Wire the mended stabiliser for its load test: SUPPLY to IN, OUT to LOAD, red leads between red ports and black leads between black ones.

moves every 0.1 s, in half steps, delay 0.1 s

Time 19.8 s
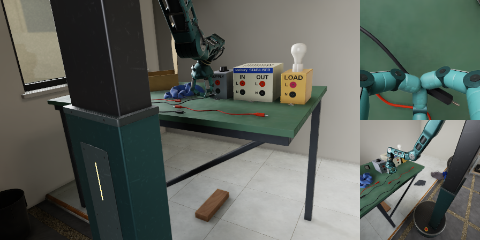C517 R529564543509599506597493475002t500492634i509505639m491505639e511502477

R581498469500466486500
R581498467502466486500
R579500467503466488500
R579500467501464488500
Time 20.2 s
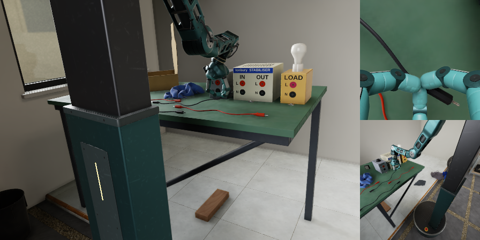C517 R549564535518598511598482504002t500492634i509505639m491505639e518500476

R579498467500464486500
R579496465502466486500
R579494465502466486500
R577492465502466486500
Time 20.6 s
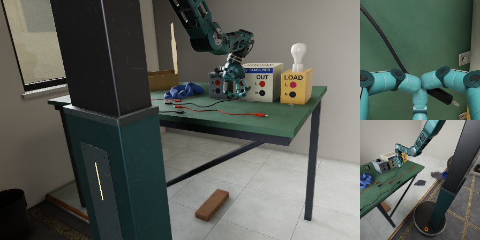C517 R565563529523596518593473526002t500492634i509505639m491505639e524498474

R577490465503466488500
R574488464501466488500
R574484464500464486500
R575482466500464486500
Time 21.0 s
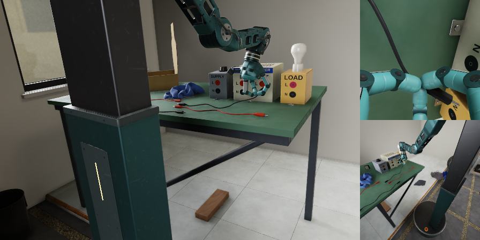C517 R582561521526593526580464548002t500492634i509505639m491505639e532495472

R575478469501466488500
R573480472501468488500
R566482481501472490500
R555484488501476492500
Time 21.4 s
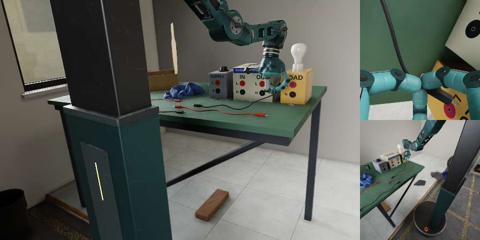C517 R598556514527590533562457566002t500492634i509505639m491505639e540489470

R540486494501484494500
R526492497500490496500
R512496499
R504498500500498498500
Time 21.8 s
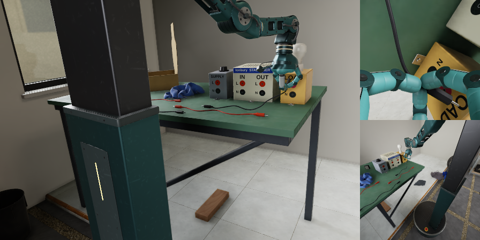C517 R606554513526589537552455572002t500492634i509505639m491505639e545485471

hold
hold
hold
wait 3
R498510500e498512500
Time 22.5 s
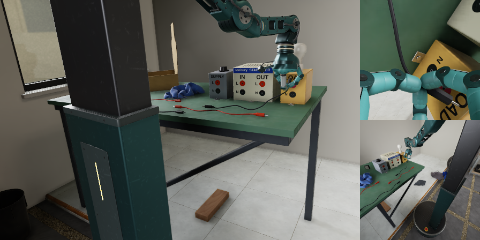C517 R606554513526589537552455573002t500492634i509505639m491505639e545485470

R500526500e498530500
R500542500e500542500
R500550500e500542500
R500552500e502538500
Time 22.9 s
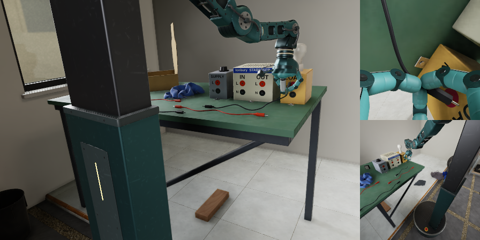C517 R606561513526589537552455573002t500492634i509505639m491505639e544493470

R500544500e500538500
R500538500e500540500
R500536500e500542500
R500524500e498542498
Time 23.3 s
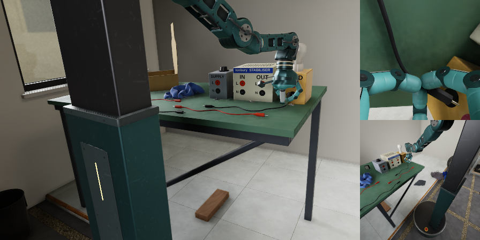C517 R606571513526589537552455573002t500492634i509505639m491505639e545501470

hold
R500502500
hold
hold
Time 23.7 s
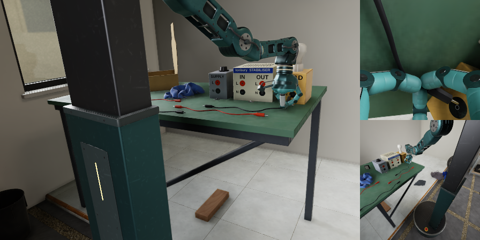C517 R606573513526589537552455573002t500492634i509505639m491505639e544504470

hold
hold
hold
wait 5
R508498499500502500500
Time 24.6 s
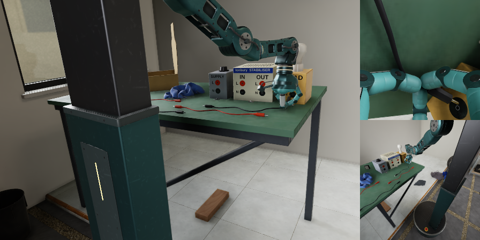C517 R606573513526589537552455573002t500492634i509505639m491505639e544504470

R514498500
R514500502
R510500503
R508498503
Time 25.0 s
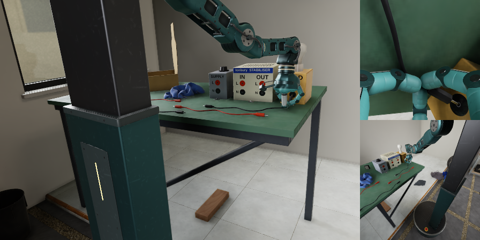C517 R609573513527589537552455572002t500492634i509505639m491505639e547500471

R504496504
R500490502502500498500
R498484500504500498500
R498478500506500497500
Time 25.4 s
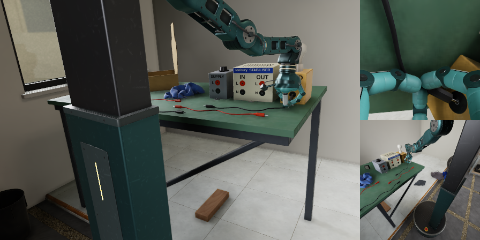C517 R609572513527589537552454572002t500492634i509505639m491505639e547502471

R498476500508500495500
R500476502507500493500
R502478502506500495500
R502484504
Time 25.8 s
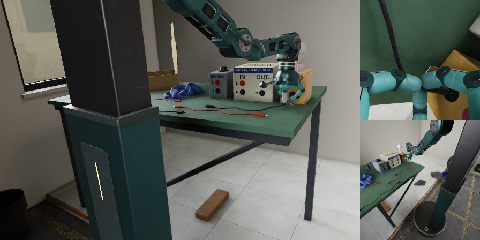C517 R608567513529587541551450570002t500492634i509505640m491505640e543506468

Ri489494492
Rt500501500m511493492
Ri488493491m512493491
R502496502t500502499i487493490m513493490
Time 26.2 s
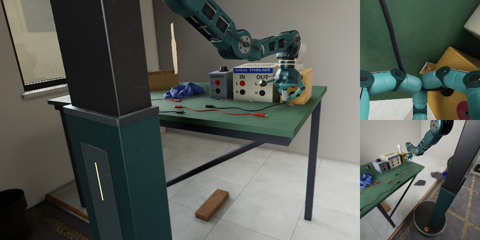C517 R609566513530586541551449570002t500493634i509505640m491505640e543506468

Rm514492489
Rt500503499i486492489
Ri485492488m515491488
Rt500503498m515491487
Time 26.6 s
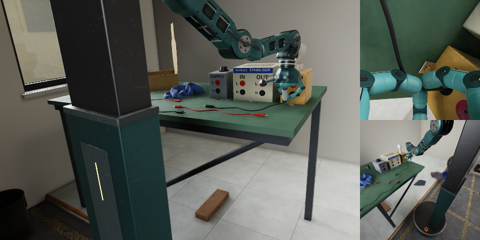C517 R609566513530586541551449570001t500493634i509505640m491505640e544506468

Rt500503498i484491487m516491487
Rt500504497i483490486m517490486
Ri483490485m517490485
R503498506t500504498i482490485m518490485
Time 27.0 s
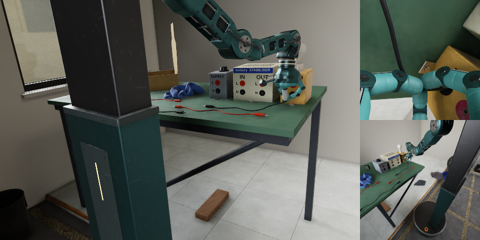C517 R609566513530586541551449570000t500495632i508505640m491505640e544506468

R507498511t500504498i481489484m519489484
R514498519t500504497i481489483m519489483
R519498526502500498500t500504497i480488482m520488482
R521496530t500505497i479488482
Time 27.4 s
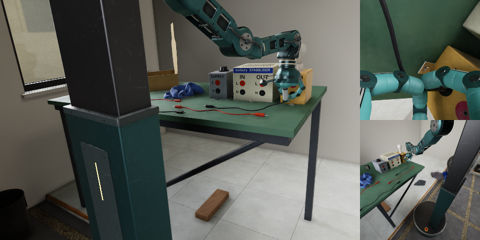C517 R610566514529586541551450570000t500496632i508505639m491505639e546502470

R522496532t500505497i479488482m521488482
R524496534i478488481m522488481
Rt500506496i478487480m522487480
R517496524i477487479m523487479
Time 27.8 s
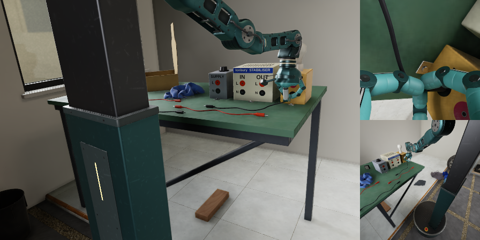C517 R610566515529587540552451570000t500496632i508505639m492505639e548499472

R508496513t500507496
R502496504i476486478m524486478
R498496496t500507495i476486477m524486477
R496496496t500508495i475486476m525486476
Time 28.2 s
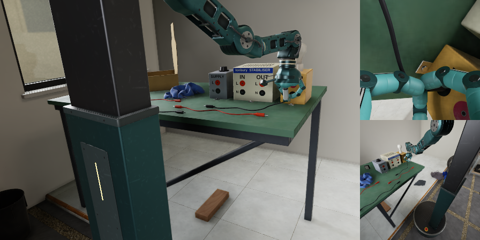C517 R610566515530586541551449569000t500497631i508505639m492505639e545505469

R496498496i474485474m525485474
Rt500505497m526485473
Rt500504498i473484472m527484472
hold
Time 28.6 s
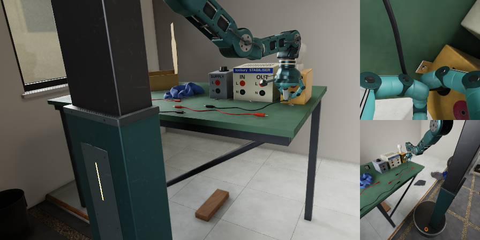C517 R610566515530586542551449569000t500503627i508505640m492505640e544505469

R500498502i472484472m528484472
R505498509t500502500i472484471m528484471
R512498519
R519498528
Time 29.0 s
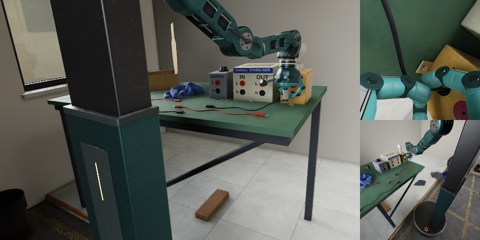C517 R610566515529586541551450570000t500505626i508505640m492505640e546502470

R524498534
R529496539
R529496539i472484472m528484472
R526496537
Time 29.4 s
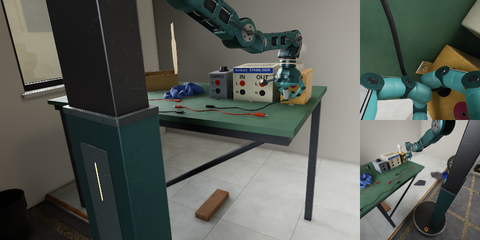C517 R610566515528587540552451570000t500505625i508505639m492505639e549497472

R519496528i472484473m528484473
R510496513
R502496504
R498498496i472484472m528484472
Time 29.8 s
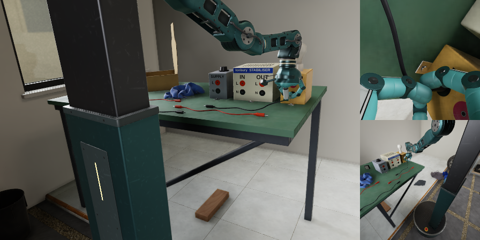C517 R610566515530586541551449569000t500506626i508505640m492505640e545504470

R496498496t500501501
R496498496m529483471
Ri471483470
Rt500502500m529483470
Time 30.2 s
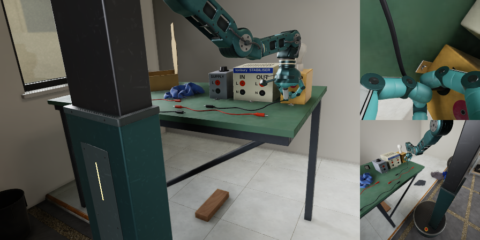C517 R610566514530586542551449569000t500506626i508505641m492505641e544505469

hold
Rm529483469
Rt500501500
hold
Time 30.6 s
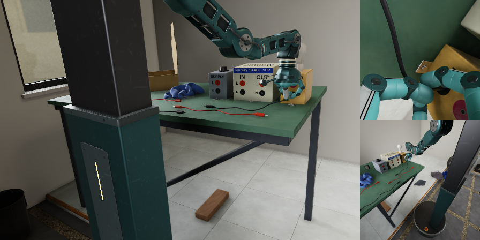C517 R610566514530586541551449569001t500508626i508504641m492505641e544505469

hold
hold
hold
hold
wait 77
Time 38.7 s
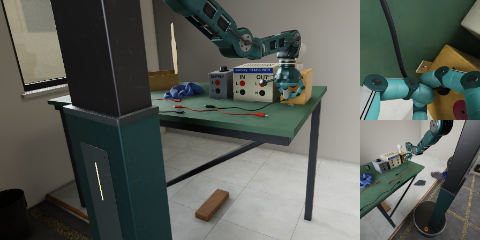C517 R610566514530586541551449569001t500509626i508504641m492505641e544505469

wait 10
Rt500496503i476486475m524486475
Rt500484508i491495488m509495488
Rt500478510i507504495m494504495
Rt500475510i511506496m490506496
Rt500479509i511506496m489506496
Rt500483504i507504499m493504499
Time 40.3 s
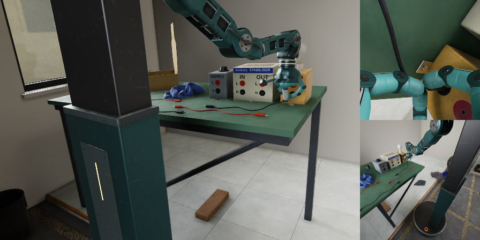C517 R610566514530586542551449569014t500487634i514508636m486508637e544505469

R500502500t500488503
Rt500491502i500500501m500500501
hold
Rt500497501
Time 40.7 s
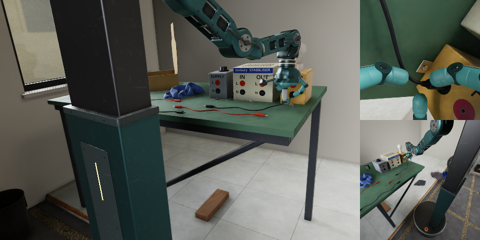C517 R610566514530586542551449569030t500474637i519511636m481511636e544505469

R498498498t500499501
R498496498t500501501
R495486494502500498500t500502501
R493472489503500494500t500503500
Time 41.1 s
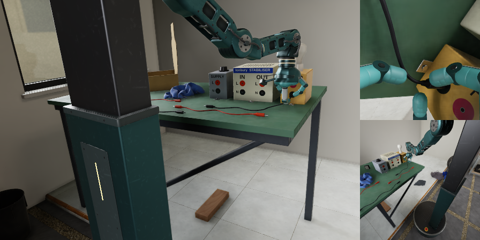C517 R609564514531585542550448569029t500474638i518511637m481511637e543507468

R492468487505500493500t500503500
R493472489505500493500t500503499
R495484494
Rt500502499
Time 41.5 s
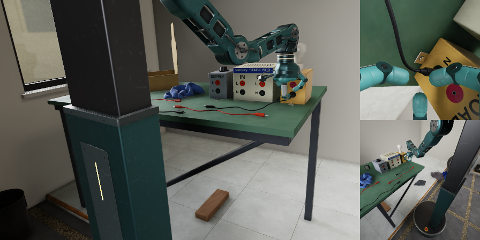C517 R608558511535583544548444567027t500478637i518511637m481511637e540511465

hold
R500500502
R500498500
R500492500e500494500
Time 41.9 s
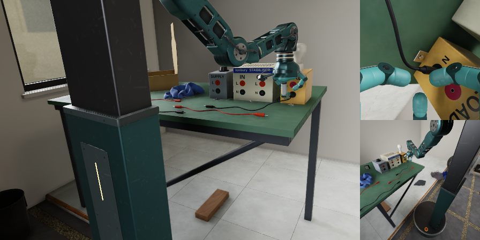C517 R608558512534583544548444567026t500479637i518511637m481511637e540511465

R500478500e500478500
R500462500e500464500
R500452500e500458500
R500452500e500458500
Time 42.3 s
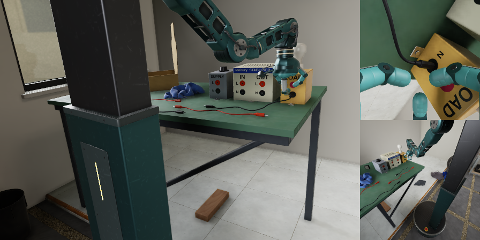C517 R608552511535583545548444567026t500479637i518511637m481511637e540505465

R500458500e500458500
R500472500e498462500
Re498480500
hold
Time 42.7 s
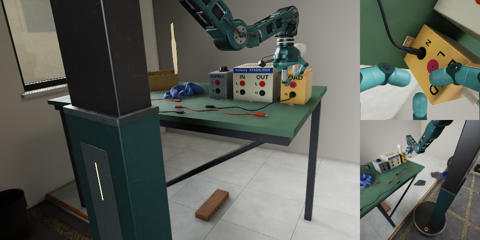C517 R608544511535583544548444567026t500479637i518511637m481511637e540497465

R500500500
hold
hold
R491502505498494498500
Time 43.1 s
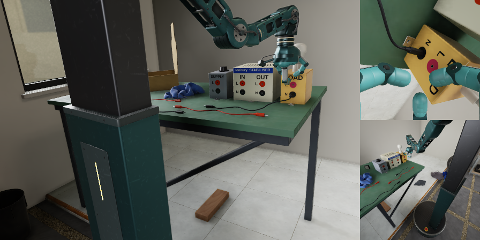C517 R608545511534583544548444567026t500479637i518511637m481511637e540498465

R481508510494486499500
R470516517490478499500
R458520523488472497500
R453520525488470497500
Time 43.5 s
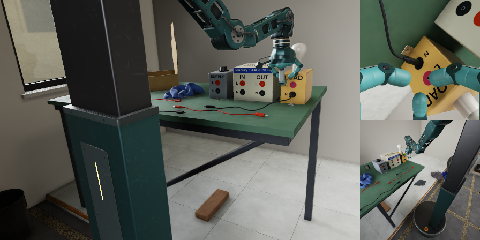C517 R600548516528586544533449579026t500479637i518511637m481511637e536499468

R451520526486468498500
R449518526486468498500
R449518526486468498500
R449516526486468498500
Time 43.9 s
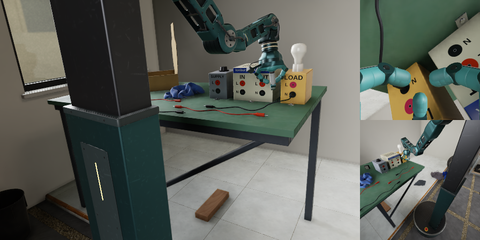C517 R590552521520589540514457589026t500479637i518511637m481511637e530502471

R446516524486468498500
R444514524486468498500
R444514524486466498500
R444512522486466498500
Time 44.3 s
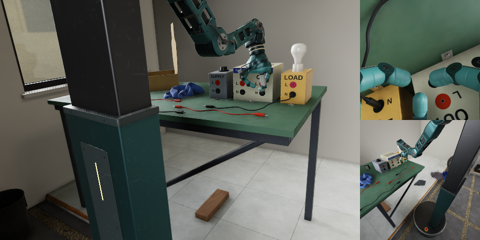C517 R576556526512594533487468594026t500479637i518511637m481511637e524503475

R444512522486468500500
R444510522484470500500
R442508523484468498500
R440508521486468498500
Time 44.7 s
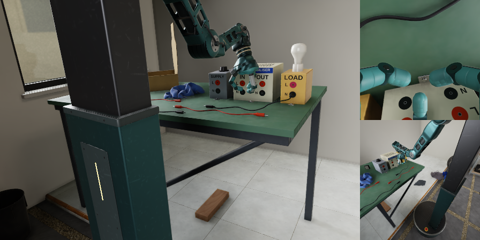C517 R563558531506597524464480591026t500479637i518511637m481511637e518504478

R440510521486468498500
R440508521486468498500
R440508521484468500500
R440508521484468500500
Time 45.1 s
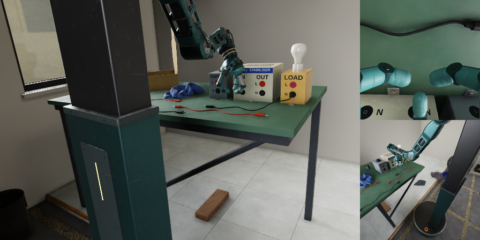C517 R551560534503599515445489583026t500479637i518511637m481511637e511505482

R442506521486468498500
R442506521486468498500
R444506518486470500500
R451506515488474499500
